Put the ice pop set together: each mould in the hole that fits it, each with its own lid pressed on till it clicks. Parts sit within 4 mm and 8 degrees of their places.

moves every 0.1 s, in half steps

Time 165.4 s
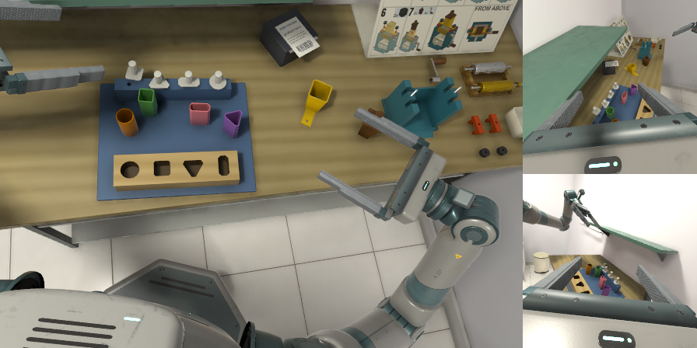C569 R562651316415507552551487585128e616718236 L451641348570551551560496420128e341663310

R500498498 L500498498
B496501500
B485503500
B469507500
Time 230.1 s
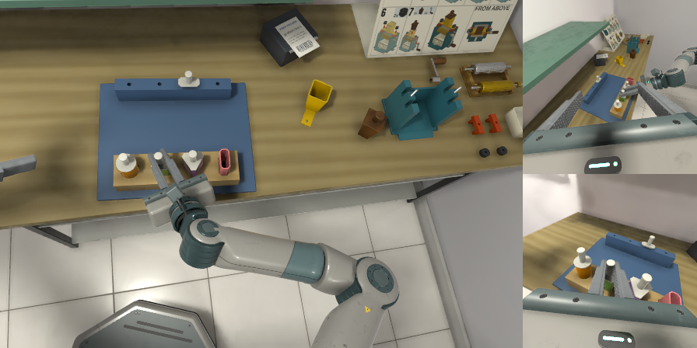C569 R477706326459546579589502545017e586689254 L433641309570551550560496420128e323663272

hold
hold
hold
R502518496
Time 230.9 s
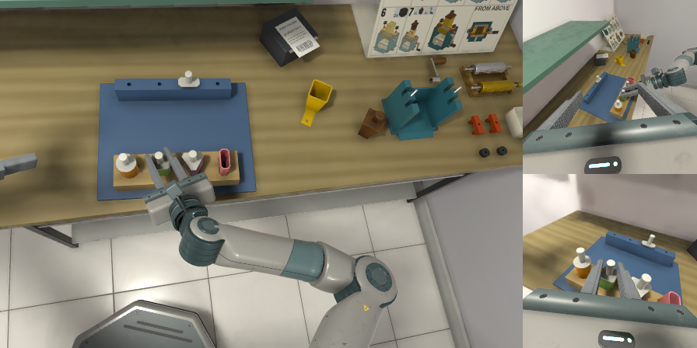C569 R477706326460548578589502545032e585688254 L433641310570551550560496420128e323663272

hold
hold
R500498498
hold
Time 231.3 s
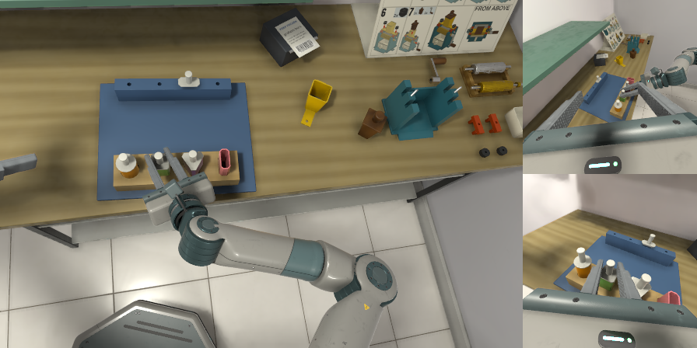C569 R477706326460549577589502545032e585688255 L433641310570551550560496420128e323663272

hold
R502498498
R502494498
R503472494
R506448495e506464515
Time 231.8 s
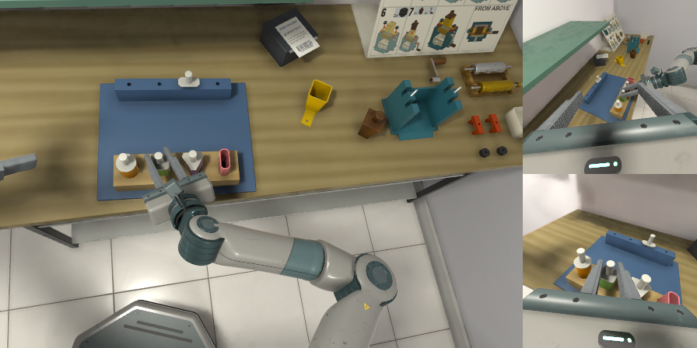C569 R477705326460549577589502545032e585687255 L433641310570551550560496420128e323663272

R512434513500502500500e503446524
R518436538498508500503
R527456573494520499500
R532478599492532497500
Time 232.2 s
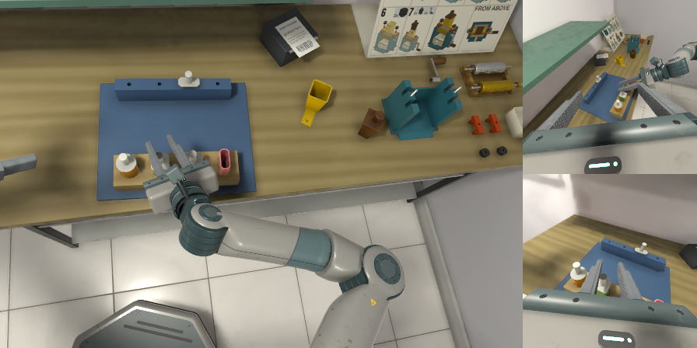C569 R479695331463550578591502541035e585679260 L433641310570551550560496420128e323663272

R533498613489540495500e438478553
R534510617487542495503e428480555
R534514617487544495500e424482553
R534518617489544495500e419488550
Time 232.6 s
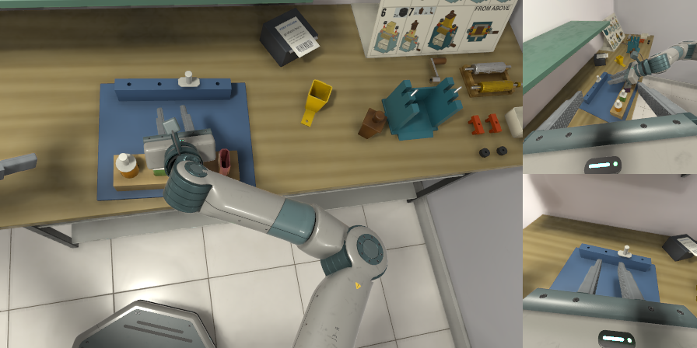C569 R485696351483557581598502519038e574676268 L433641310570551550560496420128e323663272

R533524615489544495500e413488548
R531528611491542495500
R525530592494532497500
R518528568
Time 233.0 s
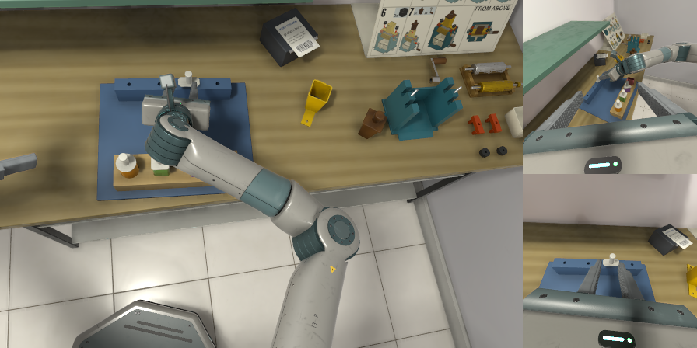C569 R489699368501562579600500498038e560674276 L433641310570551550560496420128e323663272

R510520537500508500500
R506510515
hold
hold
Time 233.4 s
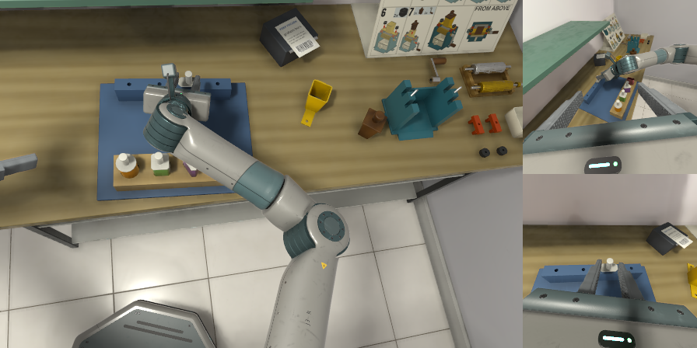C569 R490703375506562578600500493038e557674277 L433641310570551550560496420128e323663272

hold
hold
hold
R503510510
R505524522
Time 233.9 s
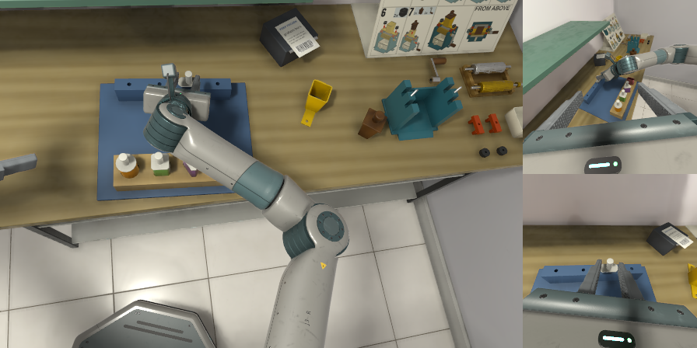C569 R490704376506562578600500493038e557675277 L433641310570551550560496420128e323663272

R504538534
R504540538
R504534534
R505526526
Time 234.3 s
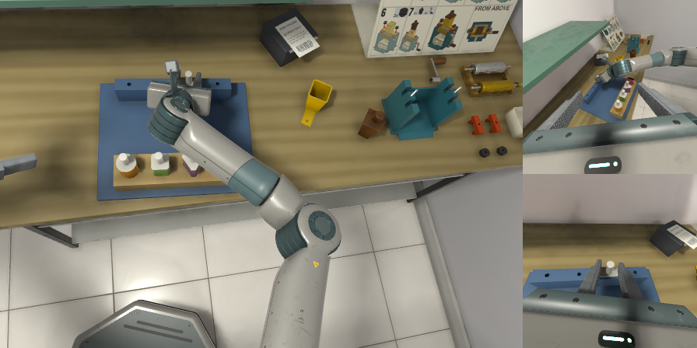C569 R491710382506562578600500492038e554677277 L433641310570551550560496420128e323663272

hold
R502506504
hold
R500498498500500500470
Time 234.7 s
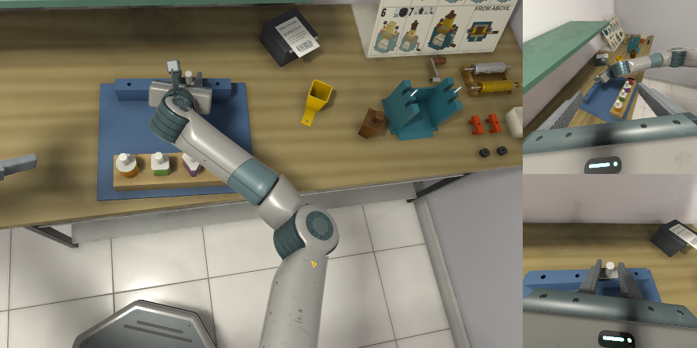C569 R491712383506562578600500493038e553678277 L433641310570551550560496420128e323663272

hold
hold
R502498498
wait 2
R502470498
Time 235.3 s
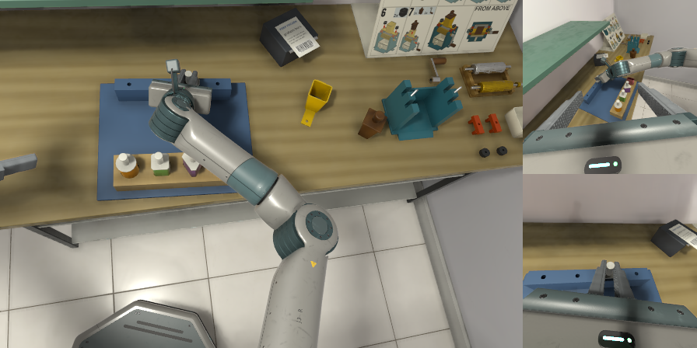C569 R491712384506562578600500492017e553678277 L433641310570551550560496420128e323663272

R502438496
R502400496500498500500
R503382492500494500500
R508392479500482500500
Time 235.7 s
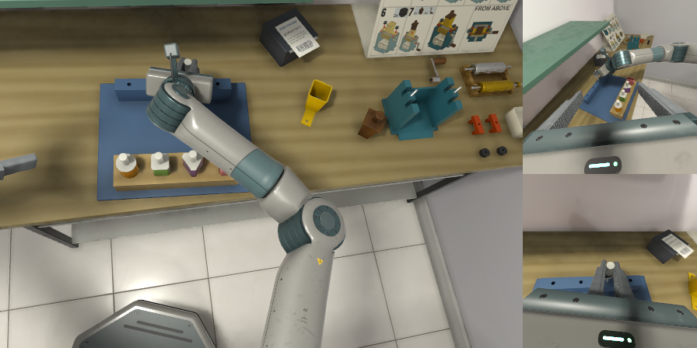C569 R491697383504562578600500494017e554671279 L433641310570551550560496420128e323663272

R514416464500468500500e571454486
R521446451500458500500
R522466445500452502500
R522480443500450502500
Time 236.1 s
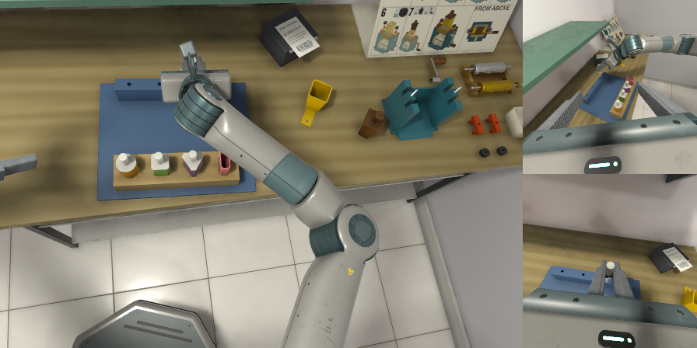C569 R494688377489562578599500514017e568665275 L433641310570551550560496420128e323663272

R521488441500450502500
R521490441500450500500
R521492439500450500500
R521492439500450500500
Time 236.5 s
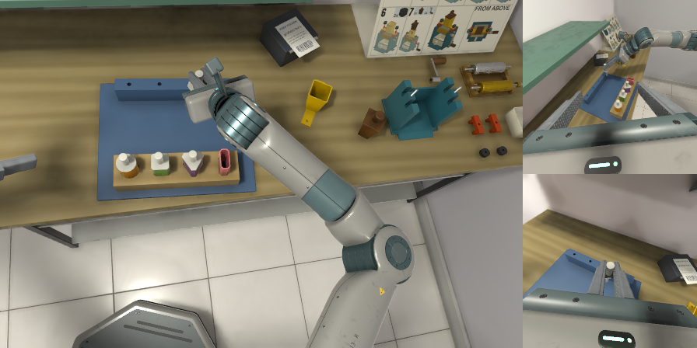C569 R497686366465562570590500545017e583664266 L433641310570551550560496420128e323663272

R521494439500450500500
R523494439498450502500
R523492439498452502500
R523492439500452502500
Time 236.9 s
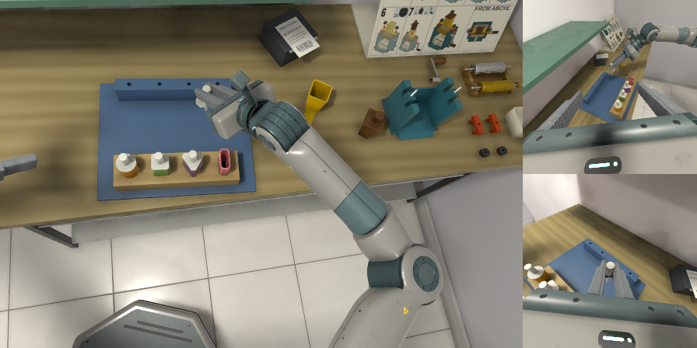C569 R501686356447562558574500568017e593663258 L433641310570551550560496420128e323663272

R523492437500450500500
R523492437500450500500
R523492437500450500500
R523494437500450500500
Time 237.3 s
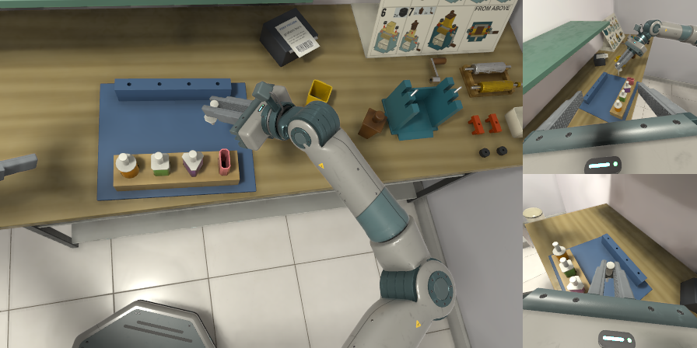C569 R505685346433562541552500585017e599663253 L433641310570551550560496420128e323663272

R523494437500450500500
R523494437500450500500
R523496437500450500500
R524504433500452500500
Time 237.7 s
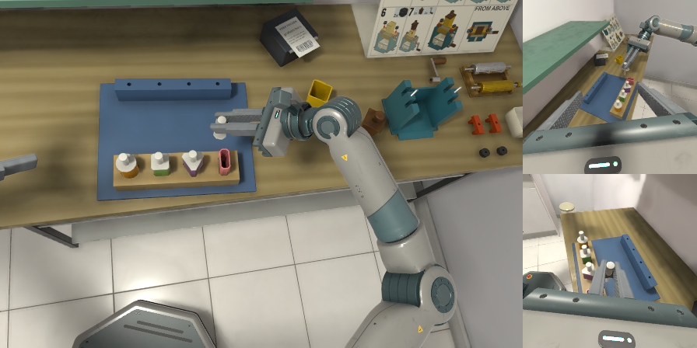C569 R508684338425562523529500596017e600665251 L433641310570551550560496420128e323663272

R526516433500456500500
R522544445500468500500
R516570462500480500500
R508582479
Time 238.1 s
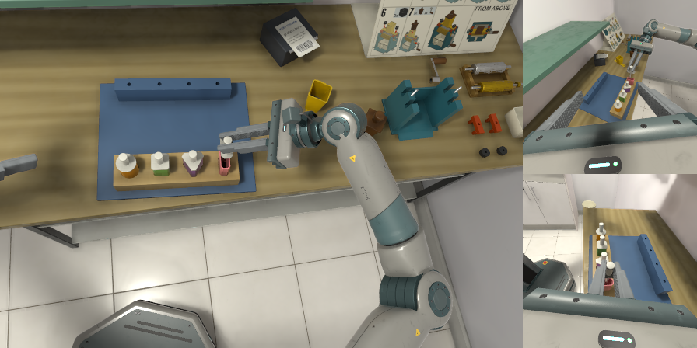C569 R512692328422562507508500600017e601669249 L433641310570551550560496420128e323663272

R505574489
R502550496
hold
hold
